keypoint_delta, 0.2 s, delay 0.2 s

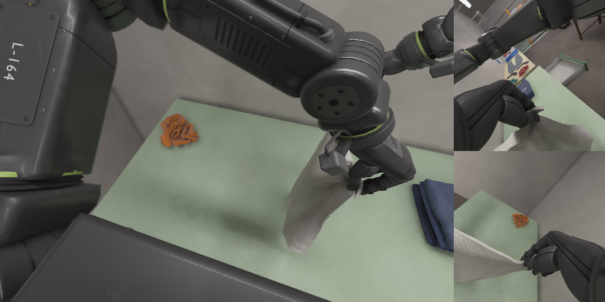R 291 278 346, 5 100 -6, -78 7 62, 0, tips 12 42 103, 19 44 106, 2 41 105, -10 38 102, -23 40 91. L 222 278 126, 8 100 -3, -95 8 30, 2, tips 14 -29 106, 18 -44 106, 4 -43 106, -11 -39 103, -23 -40 92. Base. Head 17 54. Camera 1585, 0 81 58, 100 0 0

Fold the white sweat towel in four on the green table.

R498500499506500502505501501t506533478i495475487m503489493r500500500l500500500 L499501499507499497498499500t505458475i497525487m500513492r500502499l500500500 B500500500
